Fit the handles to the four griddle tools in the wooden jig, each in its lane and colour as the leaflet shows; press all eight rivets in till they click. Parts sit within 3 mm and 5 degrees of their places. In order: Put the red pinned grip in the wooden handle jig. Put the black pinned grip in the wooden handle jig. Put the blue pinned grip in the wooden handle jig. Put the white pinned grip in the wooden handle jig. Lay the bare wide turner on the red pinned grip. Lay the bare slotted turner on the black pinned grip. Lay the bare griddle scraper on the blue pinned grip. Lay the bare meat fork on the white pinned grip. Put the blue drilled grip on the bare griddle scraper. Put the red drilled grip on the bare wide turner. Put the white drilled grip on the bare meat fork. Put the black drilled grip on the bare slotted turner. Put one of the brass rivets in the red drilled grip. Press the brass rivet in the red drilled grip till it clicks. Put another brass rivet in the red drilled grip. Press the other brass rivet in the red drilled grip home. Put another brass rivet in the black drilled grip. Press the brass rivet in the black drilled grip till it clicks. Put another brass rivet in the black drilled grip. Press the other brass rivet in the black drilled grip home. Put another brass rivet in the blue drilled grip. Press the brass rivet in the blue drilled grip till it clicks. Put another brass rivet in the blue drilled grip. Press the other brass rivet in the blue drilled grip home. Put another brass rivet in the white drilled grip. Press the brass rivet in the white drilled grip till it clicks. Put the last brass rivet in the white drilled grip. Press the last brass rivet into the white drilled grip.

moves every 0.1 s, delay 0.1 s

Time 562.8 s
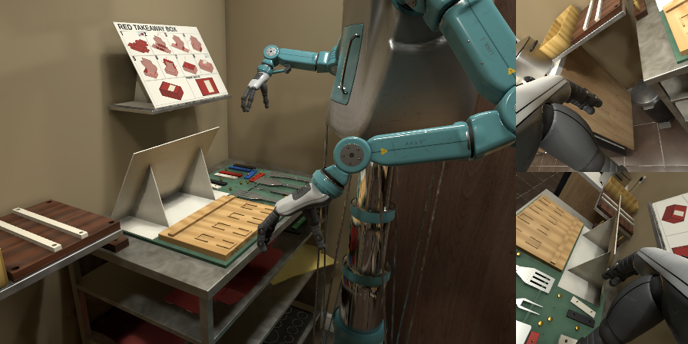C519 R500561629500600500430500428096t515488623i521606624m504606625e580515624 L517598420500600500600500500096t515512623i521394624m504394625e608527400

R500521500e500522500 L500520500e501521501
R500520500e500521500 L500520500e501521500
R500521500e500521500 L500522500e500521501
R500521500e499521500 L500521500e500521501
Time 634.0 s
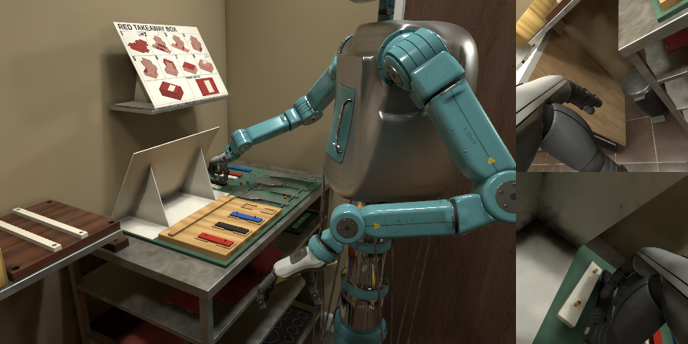C519 R460633613494600505424492564008t518531607i518563608m507544574e549560609 L517631420500600500600500500096t515512623i521394624m504394625e610565405

R496502494
R492504488
R493508490
R497512495
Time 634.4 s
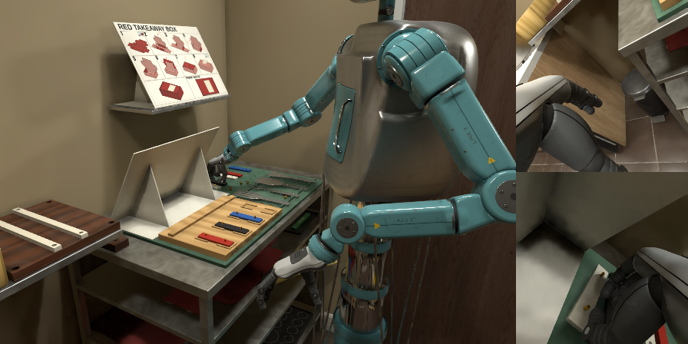C519 R458634610494600505424492564008t518531607i518563608m507544574e547561607 L517631420500600500600500500096t515512623i521394624m504394625e610565405

R499511498
R500508499
R500504500
hold
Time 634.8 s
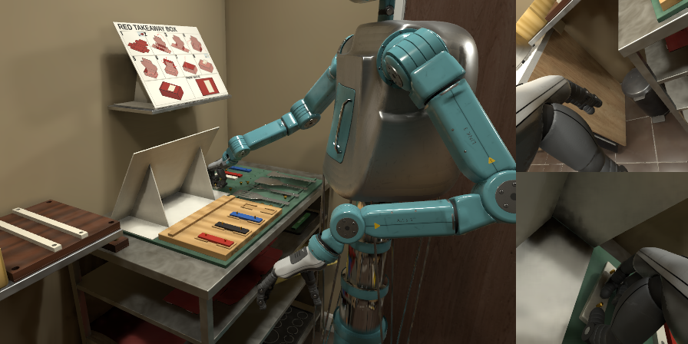C519 R458638609494600505424492564007t518531606i518563608m507544574e545562603 L517631420500600500600500500096t515512623i521394624m504394625e610565405

Rt500499500
Rt500502500i500497499
Rt500504501i501494500
Rt500504501
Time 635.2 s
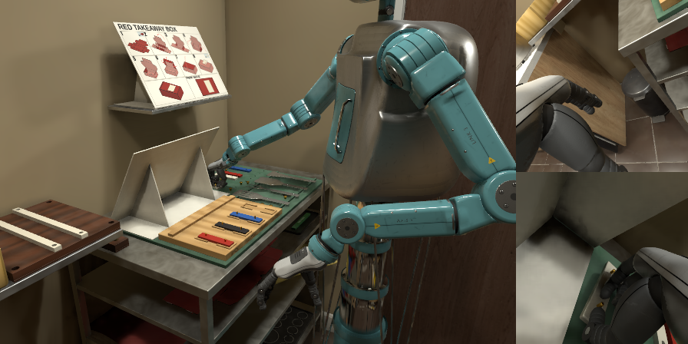C519 R458638609494600505424492564007t518531606i518563608m507544574e545563603 L517631420500600500600500500096t515512623i521394624m504394625e610565405

Ri501495500
Rt500502500i500495499
Ri500495499
Rt500502500i500495500
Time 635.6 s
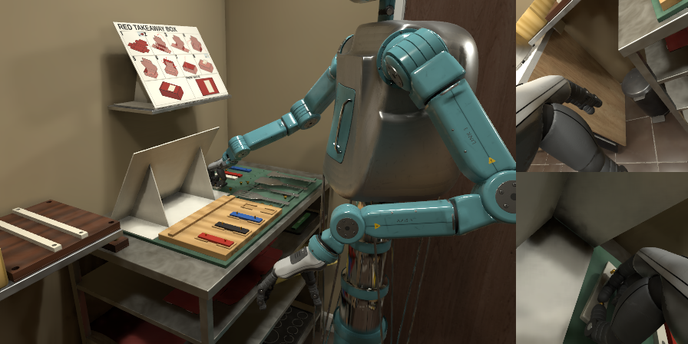C519 R458638609494600505424492564000t518535606i519556608m507544574e545563603 L517631420500600500600500500096t515512623i521394624m504394625e610565405

Rt500502500i500500501
Rt500499500i500499499
Rt501502499i501497498m499500499
Rt501505497i502494496m500500497
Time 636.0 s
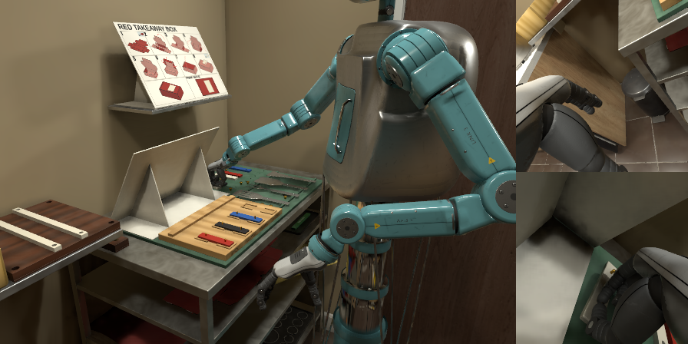C519 R458638609494600505424492564000t518536606i519554608m507544574e545563603 L517631420500600500600500500096t515512623i521394624m504394625e610565405

Rt501506497i502493496
Ri500494497m500500497
Rt500504499i499495498m500500497
Rm500500497
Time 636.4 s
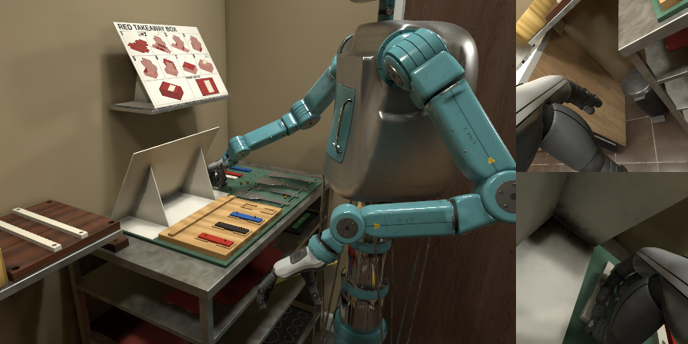C519 R458639609494600505424492564000t518537605i519553607m506544570e545563603 L517631420500600500600500500096t515512623i521394624m504394625e610565405

Rm500500497
Rt500505498i501494497m500500497
Rt501506497i502493496m500500497
R501496500m500500497
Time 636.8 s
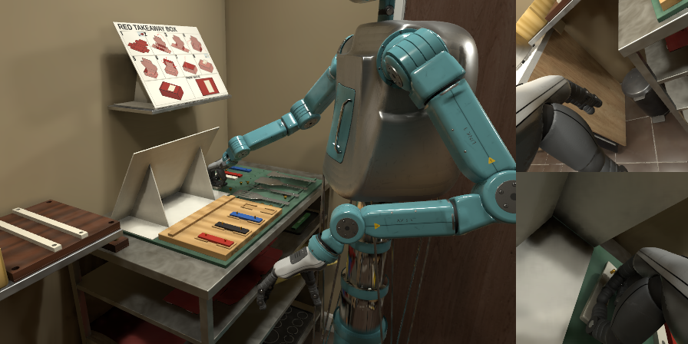C519 R458638609494600505424492564000t518537606i519553608m507544566e545563603 L517631420500600500600500500096t515512623i521394624m504394625e610565405

R502490499t501507497i501492496
R508481497m500501498e509493516
R516475494
R527469490
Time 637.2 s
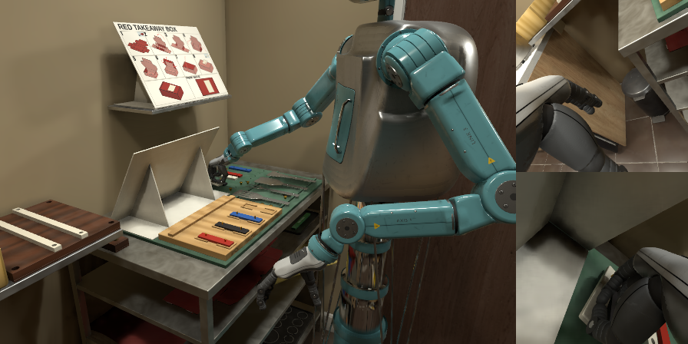C519 R460633608494600505424492565000t518537606i519552608m507544563e547561607 L517632420500600500600500500096t515512623i521394624m504394625e610565405

R534467487
R542476483499497499500
R547489479498495498500
R545496472498495498500
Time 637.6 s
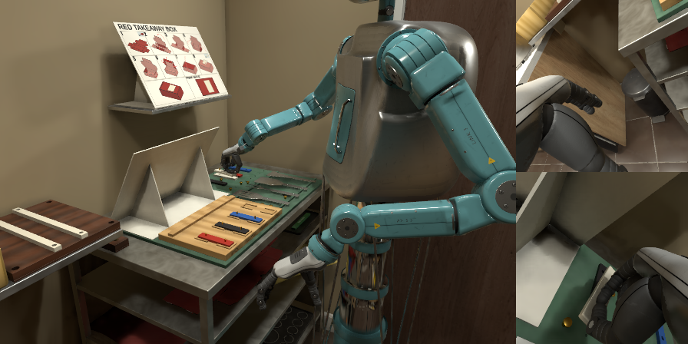C519 R476622602494600505422492562000t518537606i519552608m507545563e559556617 L517631420500600500600500500096t515512623i521394624m504394625e610565405

R540499464499496498500e515499504
R531500456499496498500
R524501451499496498500
R521501449499496498500
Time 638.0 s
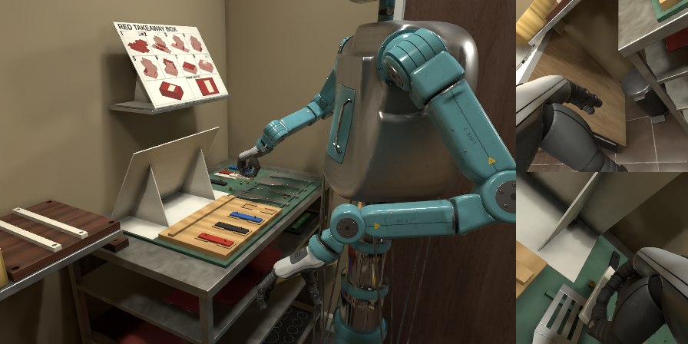C519 R492621585496600502418495557000t518537606i519552608m507545563e567556620 L517631420500600500600500500096t515512623i521394624m504394625e610565405

R520500449499497498500
R520500448499497498500e497522475
R520501448499496498500e496521473
R519505450499497499500e498521470
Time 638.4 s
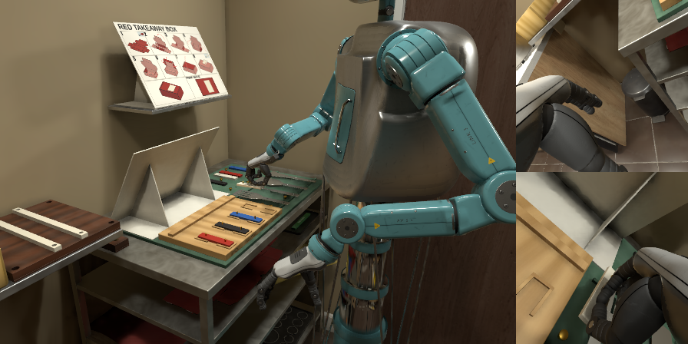C519 R501621563498600501415498553000t518537606i519552608m507545563e567566610 L517631420500600500600500500096t515512623i521394624m504394625e610565405

R519510453499497499500
R515514462
R510515474500499499500
R505510487
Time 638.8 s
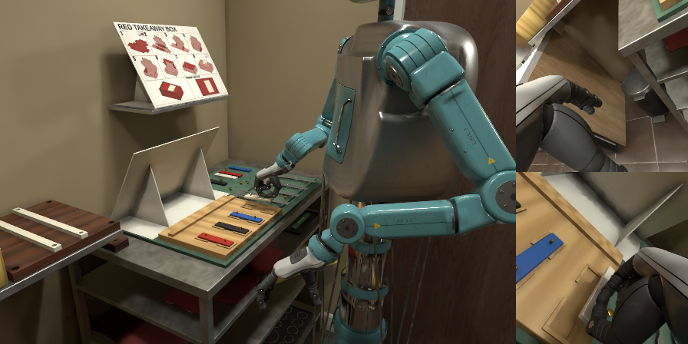C519 R508626545500600500414499550000t518537606i519552608m507545563e567574597 L517631420500600500600500500096t515512623i521394624m504394625e610565405

hold
hold
hold
hold
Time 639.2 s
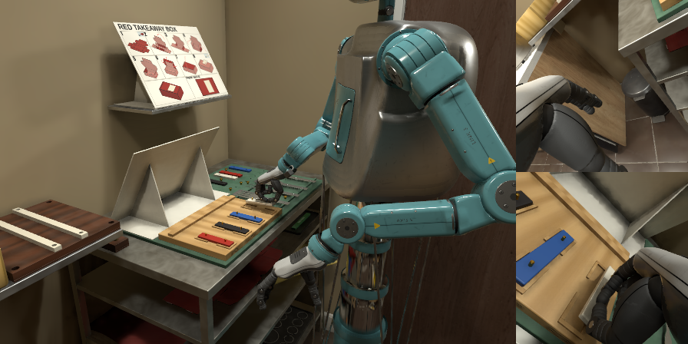C519 R509627543500600500413500550000t518537606i519552608m507545563e567575594 L517631420500600500600500500096t515512623i521394624m504394625e610565405

R499502499502497503500
R499504498504495506500
R499505497505494508500
R499505497504495507500
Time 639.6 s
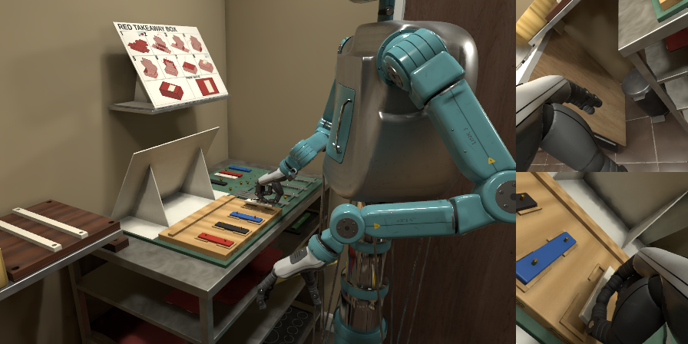C519 R508629543494600504411493546000t518537606i519552608m507545563e568575594 L517631420500600500600500500096t515512623i521394624m504394625e610565405

R499506498503496505500
R499507498502497504500
R499505499
R500502500
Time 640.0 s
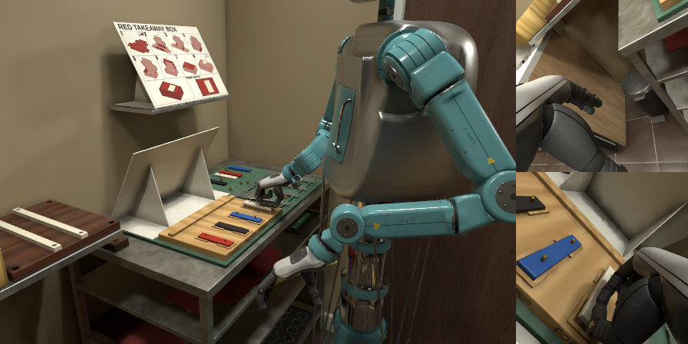C519 R508631542487599508410485540000t518537606i519552608m507545563e568576594 L517631420500600500600500500096t515512623i521394624m504394625e610565405

hold
hold
R500501501498500501500
R500502501496501502500
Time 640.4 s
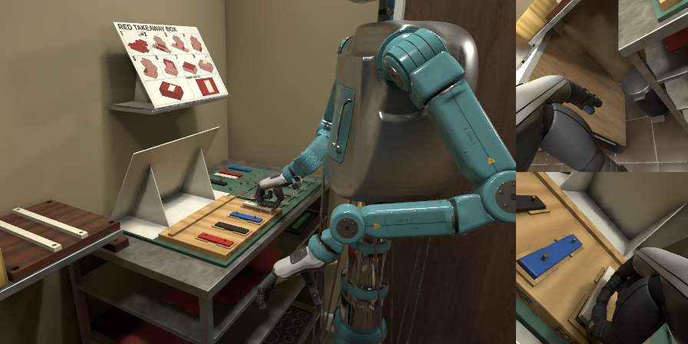C519 R508631542486599507410485540000t518537606i519552608m507545563e569576594 L517631420500600500600500500096t515512623i521394624m504394625e610565405

R501503501494501503500
R501503501494500503500
R501501501
R501500501499500500500
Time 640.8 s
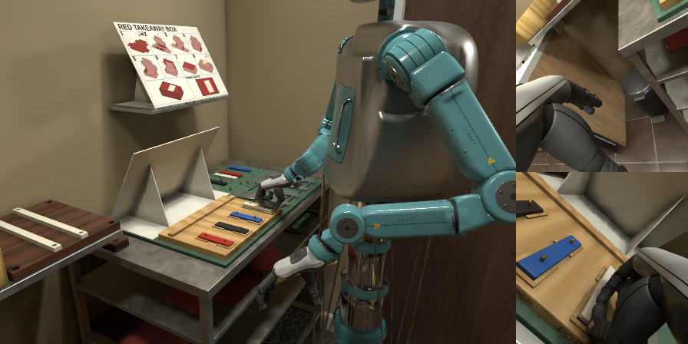C519 R508633542483598500411484542000t518537606i519552608m507545563e571575596 L517631420500600500600500500096t515512623i521394624m504394625e610565405

R501501501499500499500
R502501501499500498500
R501501500501500497500
R500501499504500496500
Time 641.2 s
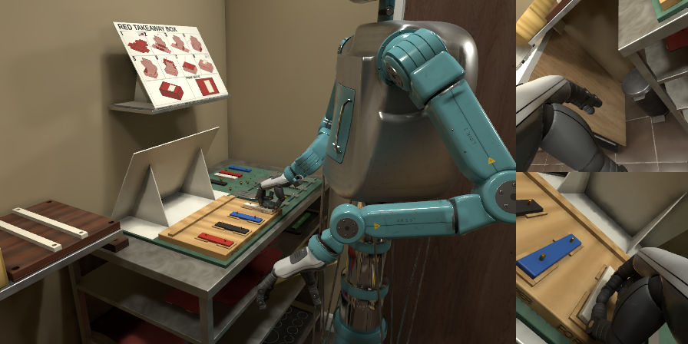C519 R508633542485599499410487542000t518537606i519552608m507545563e571575597 L517631420500600500600500500096t515512623i521394624m504394625e610565405

R499502499506500496500e490503493
R499502499506500496500t501506497i501494496
Rt500502499i500498499
R500500500501500499500t500499500i500501500
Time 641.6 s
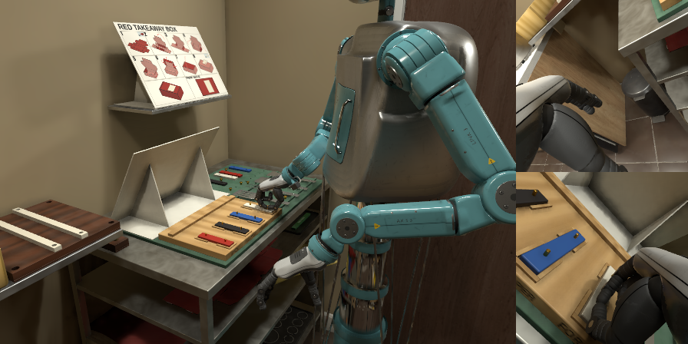C519 R508633542490599506410488541000t518537606i519552608m507545563e568576594 L517632420500600500600500500096t515512623i521394624m504394625e610565405

Rt500498500
Rt500498500i500502500
Rt500497500i500503500
Rt500494502i499508500m500500502
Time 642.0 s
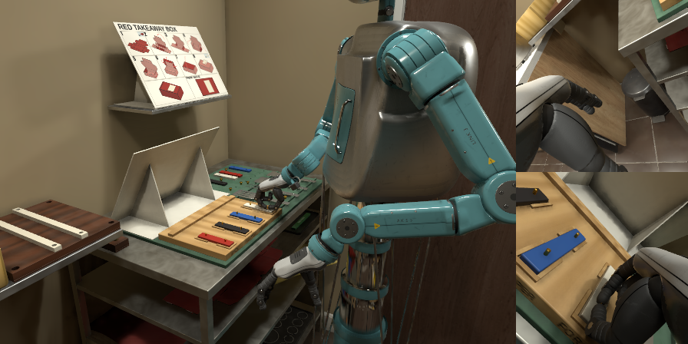C519 R508633542491599507410489541000t518535606i519554608m507545563e567576594 L517631420500600500600500500096t515512623i521394624m504394625e610565405

Rt500490502i499510499m500499506
Rt500490502i499507499m500500506
Rt499492501m500500506
Rm500500505
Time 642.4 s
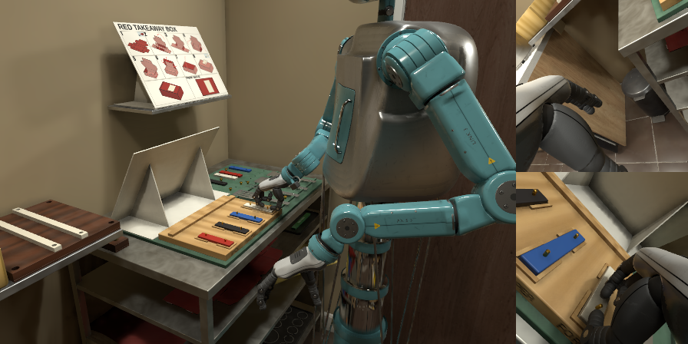C519 R508633542490599507410489541010t518528606i518563607m507544568e567576594 L517631420500600500600500500096t515512623i521394624m504394625e610565405

Rt500496500m500499505
Rt500497500
Rt500498499
Rt500499500
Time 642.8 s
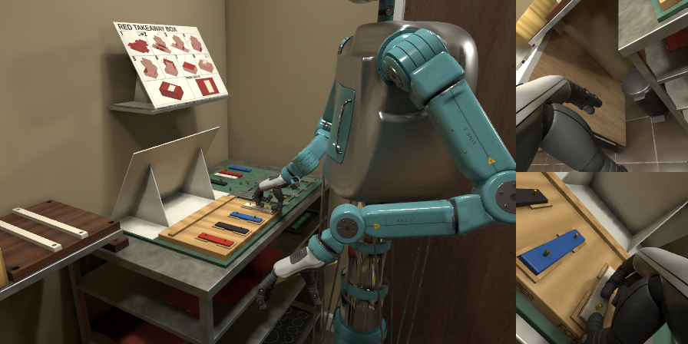C519 R508633542491599506410489541014t517524606i518564607m507543574e567576594 L517631420500600500600500500096t515512623i521394624m504394625e610565405

Rt500501500
R500501500
Rt500502500
hold
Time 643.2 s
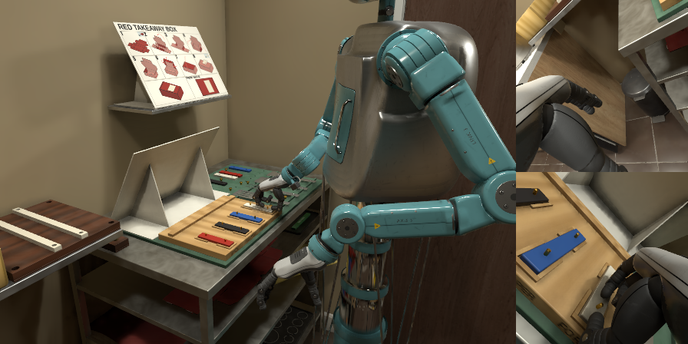C519 R508633542491599507410489541013t517525605i518564607m507543574e567576594 L517631420500600500600500500096t515512623i521394624m504394625e610565405

hold
Rt500501501
R500498501t500501501
R499487504t500501502
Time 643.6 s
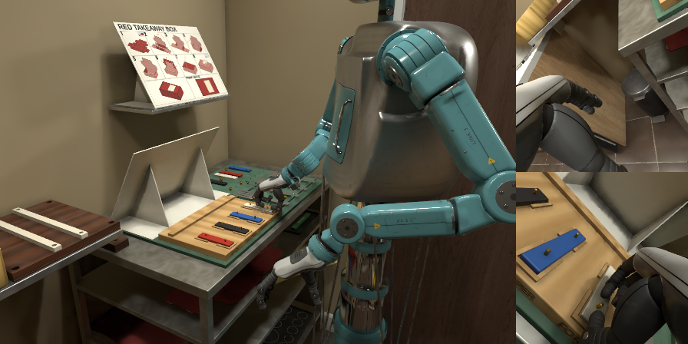C519 R508633542491599507410489541012t517527605i518564607m507543574e567576594 L517631420500600500600500500096t515512623i521394624m504394625e610565405

R498475509500499500500t499495501i499505500
R496473515500496500500t499493501i499507500
R495478520500492499500t500496500
R494486525500487499500
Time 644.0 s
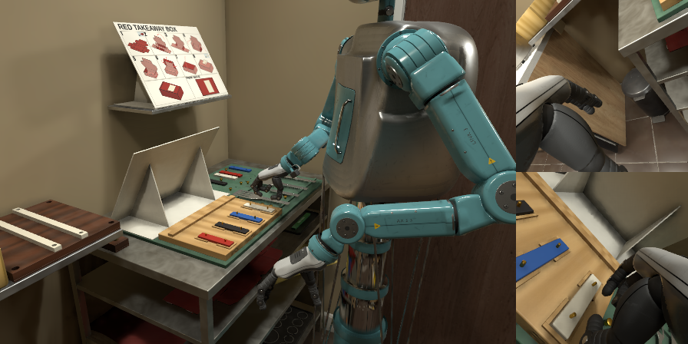C519 R507624547490599506408489537019t516522607i517569607m507543574e567573599 L517631420500600500600500500096t515512623i521394624m504394625e610565405

R493494528500483499500
R494498530499481499500e498462542
R494499531499481499500
R496500532499481498500
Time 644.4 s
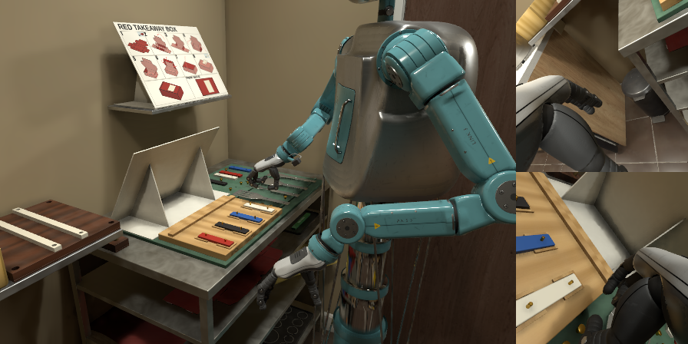C519 R505621557491599504402490517019t517523607i517571607m507543574e567561616 L517631420500600500600500500096t515512623i521394624m504394625e610565405

R498501531499481498500
R501500530499481499500
R503499527500482499500
R503499517500489499500
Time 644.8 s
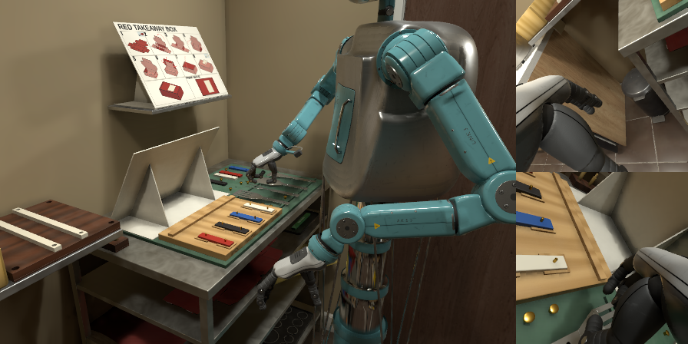C519 R504621572492600501401493485019t517523607i517571607m507543574e568543629 L517631420500600500600500500096t515512623i521394624m504394625e610565405

hold
hold
hold
hold
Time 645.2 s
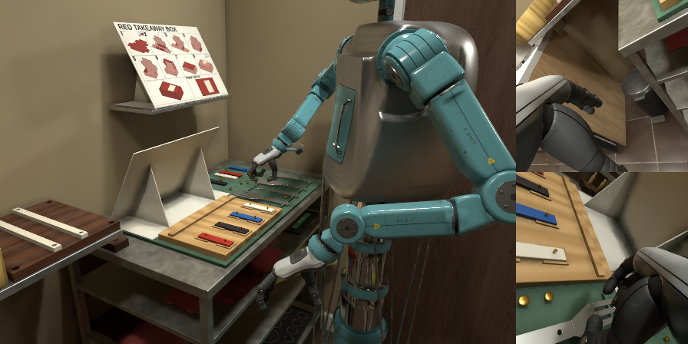C519 R504621575493600500403493479019t517523607i517571607m507543574e568538631 L517632420500600500600500500096t515512623i521394624m504394625e610565405

Re506505498
Re513510496
R500501500e517514495
Re519516493
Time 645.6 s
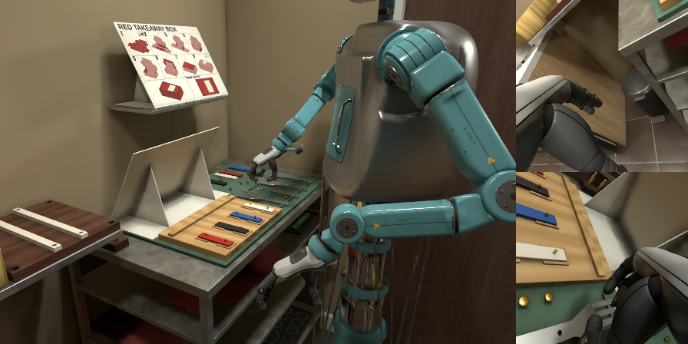C519 R504621575493600500403493479019t517523607i517571607m507543574e571540631 L517631420500600500600500500096t515512623i521394624m504394625e610565405

Re521517491
Re522518489
Re523520487
Re523521484
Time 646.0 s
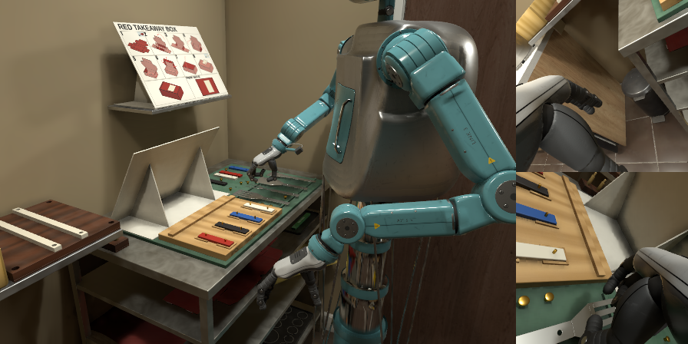C519 R504621575493600500403493479019t517523607i517571607m507543574e580547627 L517632420500600500600500500096t515512623i521394624m504394625e610565405

Re524522480
Re524524476
Re523525473
Re521525470
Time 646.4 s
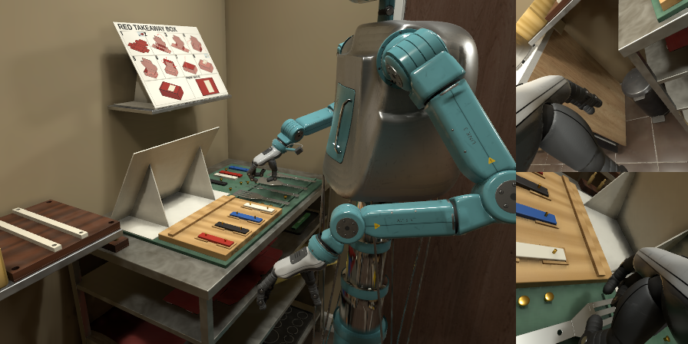C519 R504621575493600500402493479019t517523607i517571607m507543574e590556619 L517631420500600500600500500096t515512623i521394624m504394625e610565405

Re520524466
Re517524462
Re514523459
Re511522455
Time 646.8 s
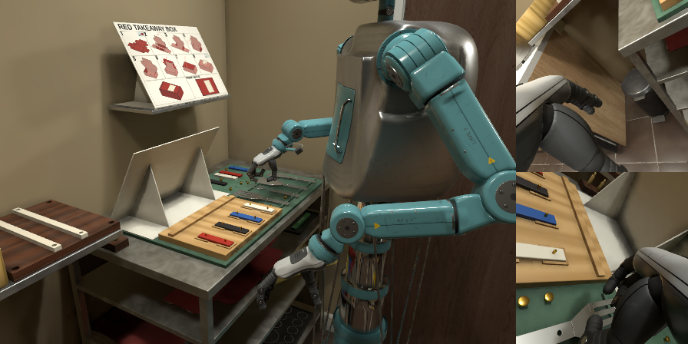C519 R504621575493600500402493479019t517523607i517571607m507543574e598566605 L517631420500600500600500500096t515512623i521394624m504394625e610565405

Re508521452
Re503519450
Re499517449
Re497511462
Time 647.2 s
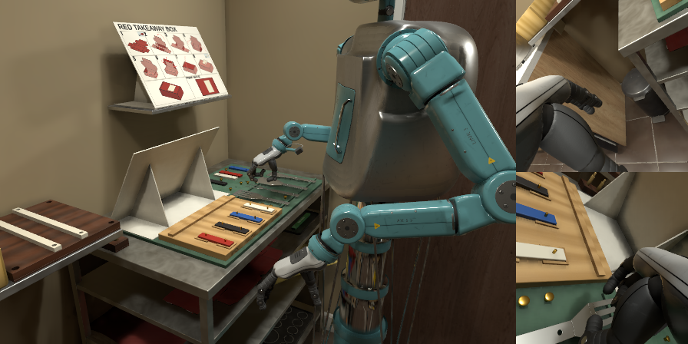C519 R504621575493600500403493479019t517523607i517571607m507543574e602575585 L517631420500600500600500500096t515512623i521394624m504394625e610565405

R500500500
hold
hold
hold
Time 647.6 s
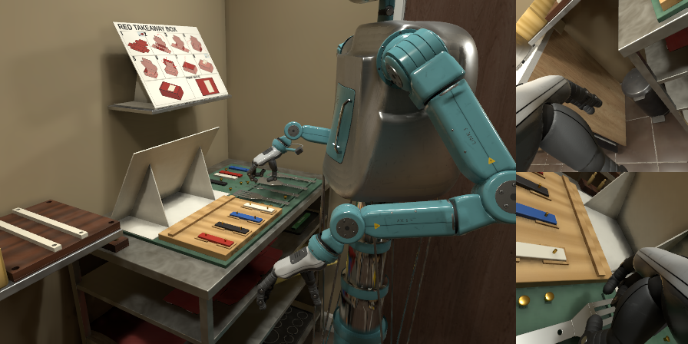C519 R504621575493600500403493479019t517523607i517571607m507543574e602578576 L517631420500600500600500500096t515512623i521394624m504394625e610565405

R504500510500491499500e501493529
R509500522500483498500e502485551
R512500528500481498500
R514500527500481499500
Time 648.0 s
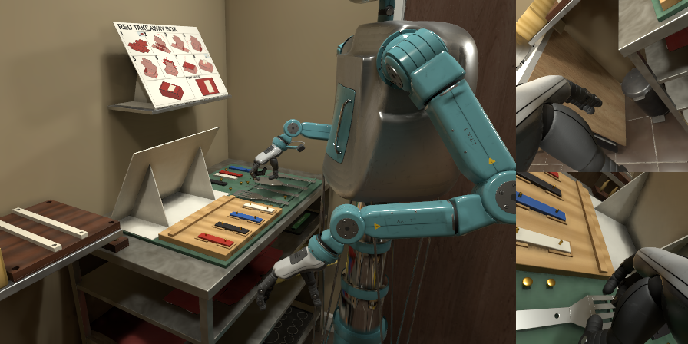C519 R507621581495600499407495464019t517523607i517571607m507543574e602575586 L517631420500600500600500500096t515512623i521394624m504394625e610565405

R515500525501481499500
R515500524501481498500
R515501525500480498500
R515502525500480498500
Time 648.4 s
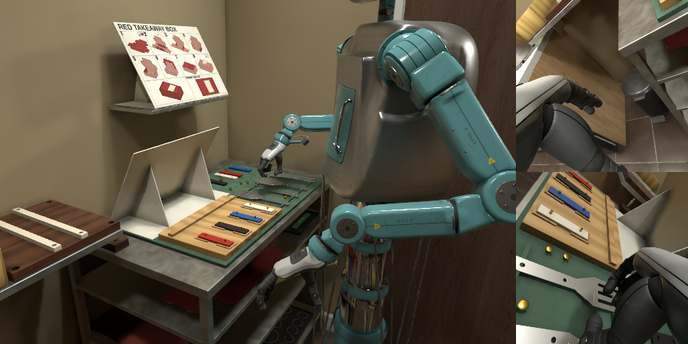C519 R513621591497600499421497439019t517523607i517571607m507543574e602565604 L517632420500600500600500500096t515512623i521394624m504394625e610565405

R515504524500482499500
R516507524500483499500
R518516528501485499500
R520523532501488499500
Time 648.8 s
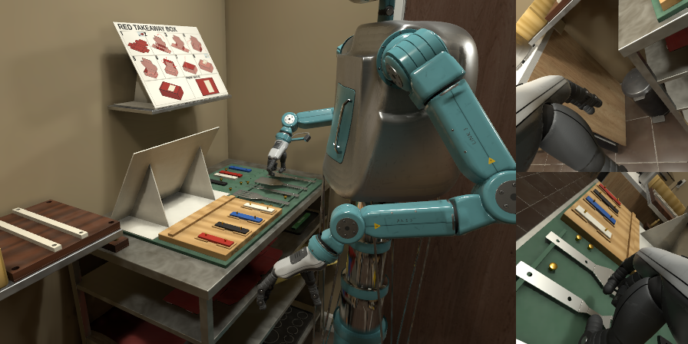C519 R520624602499600499440498420019t517523607i517571607m507543574e600558614 L517631420500600500600500500096t515512623i521394624m504394625e610565405

R518524528501491499500
R513519521501494499500
R507511511
R503504503500499500500
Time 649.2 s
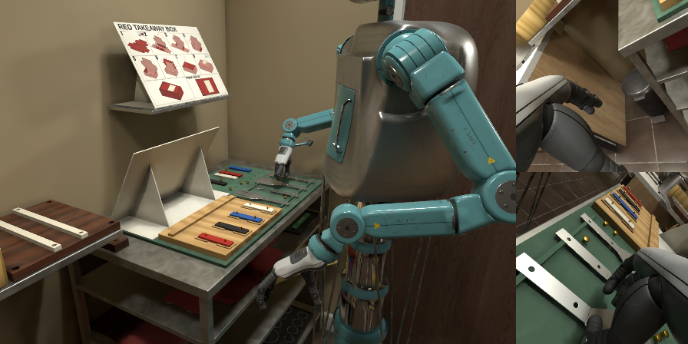C519 R527633613500600500450500414019t517523607i517571607m507543574e598558615 L517631420500600500600500500096t515512623i521394624m504394625e610565405

R500500500500499500500
R500500500
R500502500
R499508500
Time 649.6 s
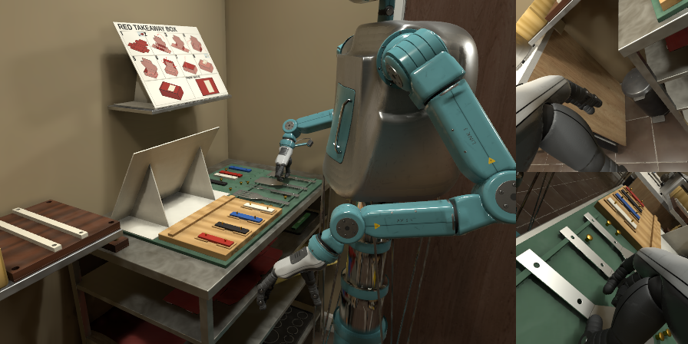C519 R527633613500600500451500413019t517523607i517571607m507543574e597558615 L517631420500600500600500500096t515512623i521394624m504394625e610565405

R498515500501500500500
R499515500
R500511500
R500506500
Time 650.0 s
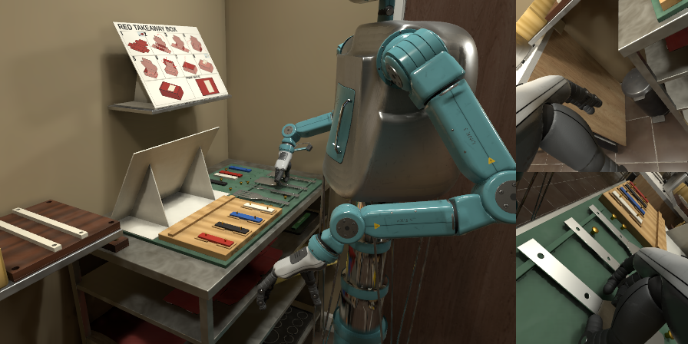C519 R527639613500600500451500413019t517523607i517571607m507543574e595560614 L517631420500600500600500500096t515512623i521394624m504394625e610565405

hold
hold
Rt500503500i500497500
Rt500505500i500495500
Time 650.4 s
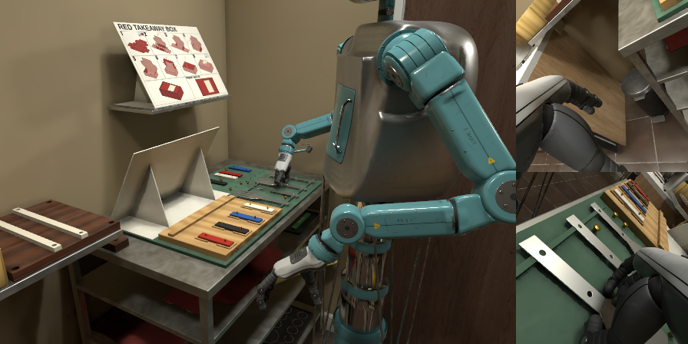C519 R527640613500600500451500413019t517523607i517571607m507543574e594561614 L517631420500600500600500500096t515512623i521394624m504394625e610565405

hold
Ri500495500
Rt500502500i500495500
Ri501495500
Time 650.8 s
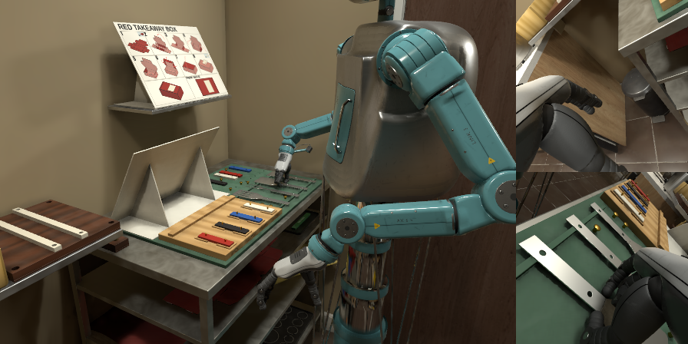C519 R527640613500600500451500413012t517527607i517565608m507543574e594561614 L517631420500600500600500500096t515512623i521394624m504394625e610565405

Rt501503500i501495500
Rt500500499i500499499
Rt500503498i500497498m500500498
Rt500506497i501494497m500500497
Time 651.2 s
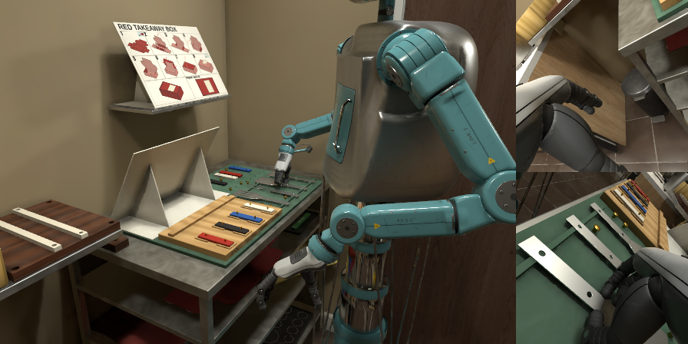C519 R527640613500600500451500413010t517528607i518562608m507543574e594561614 L517631420500600500600500500096t515512623i521394624m504394625e610565405

Ri501494497m500500497
Rt501507498i502492497m500500497
Rm500500497
Rt500503499i500495499m500500497
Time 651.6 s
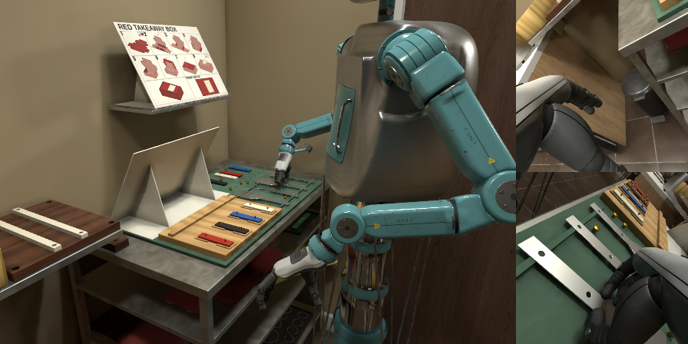C519 R526639613500600501451500413007t518531606i519561607m507543570e595560614 L517631420500600500600500500096t515512623i521394624m504394625e610565405

Rt500502499i500497499m500500497
R501502499
R500498499
R500493499
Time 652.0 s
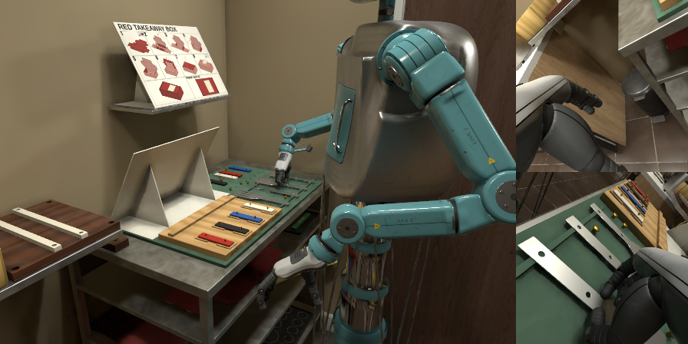C519 R527639613500600501451500413006t517531606i518561607m507543567e595560614 L517632420500600500600500500096t515512623i521394624m504394625e610565405

R500485500t500501499m500500501
R501482501
R500487501
hold
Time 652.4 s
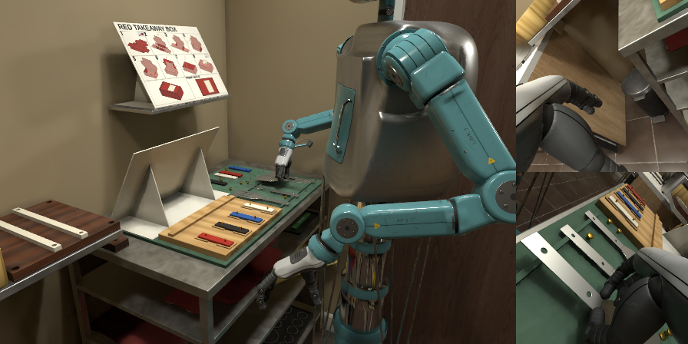C519 R527634613500600501451501413006t518531606i518561608m507543568e597558615 L517631420500600500600500500096t515512623i521394624m504394625e610565405

hold
hold
R500499500e501508492
Re500520480
